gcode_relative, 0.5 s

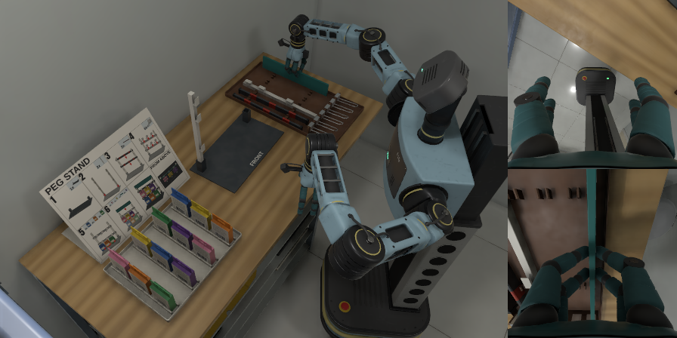R 423 -649 841, 1 1 -100, -50 -86 -1, 2, tips 19 -9 131, 19 9 131, -19 9 131, -19 -10 131. L 366 85 974, 6 -5 -100, 2 -100 5, 112, tips 19 66 131, 19 -66 131, -19 -66 131, -19 66 131. Base. Camera 447 858 2015, 6 -63 -77, -99 -10 0

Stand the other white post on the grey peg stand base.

T1 G91 G1 X-0.2 Y-0.3 Z-4.8 A0.0 B0.0 C0.0 S0.0
T1 M100 (thumb) 1.0 -11.9 6.0
T1 M100 (index) 0.0 20.6 10.1
T1 M100 (middle) 0.0 20.0 9.8
T1 M100 (ring) 0.0 -18.0 10.1
